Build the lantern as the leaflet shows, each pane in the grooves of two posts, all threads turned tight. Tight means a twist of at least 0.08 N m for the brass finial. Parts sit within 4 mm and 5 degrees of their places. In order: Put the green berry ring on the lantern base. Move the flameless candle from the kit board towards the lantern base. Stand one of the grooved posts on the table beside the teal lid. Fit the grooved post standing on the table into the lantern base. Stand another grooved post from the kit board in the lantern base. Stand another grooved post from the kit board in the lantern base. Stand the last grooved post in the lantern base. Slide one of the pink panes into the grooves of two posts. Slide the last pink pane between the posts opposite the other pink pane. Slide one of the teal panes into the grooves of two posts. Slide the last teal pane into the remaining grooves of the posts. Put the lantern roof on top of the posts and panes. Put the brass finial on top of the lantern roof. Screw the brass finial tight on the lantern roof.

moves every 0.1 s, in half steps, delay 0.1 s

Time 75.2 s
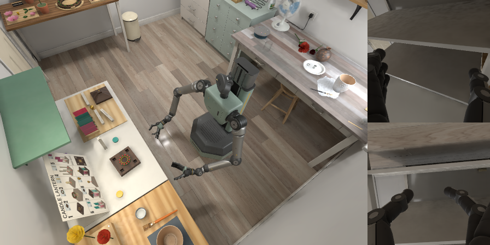C558 R418987528422534447556500417049t500466645i523602629m500532646r477602629e491896595 L488911396411454499520465409126t500576645i523426647m500426647r477426647e621908416

L530286523444506573500e470498496
L551274529454510580500e464498497
L558256531483532578500e449498499
L557258530505558564500
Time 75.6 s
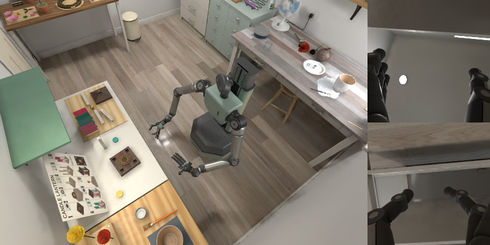C558 R418987528422534447556500417049t500466645i523602629m500532646r477602629e491896595 L497868402445419521531457416126t500576645i523426647m500426647r477426647e613907415

L563256520513568552500
L582222501511552551500
L609196487510524553500
L638212488511506551500e426460479
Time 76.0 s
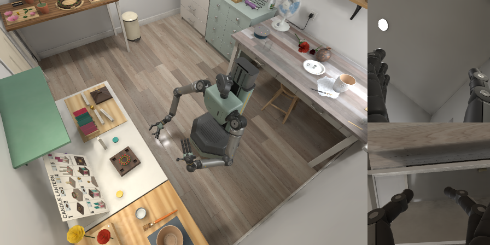C558 R418987528422534447556500417049t500466645i523602629m500532646r477602629e491896595 L516808403490404527513471405126t500576645i523426647m500426647r477426647e598902412

L662250500510502548500e432460484
L674294515507502542500e442458483
L675338525506504536500e452458482
L667376527505504534500e457462486
